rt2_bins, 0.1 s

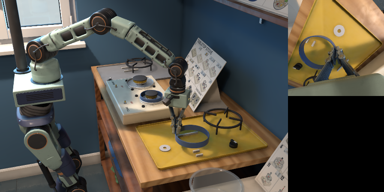R 532 -400 903, 1 0 -100, -78 62 -1, 3. Base. Camera 49 -1535 1667, 26 86 -44, 96 -29 -1

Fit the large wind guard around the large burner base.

0 126 146 134 128 128 126 254 128 128 128
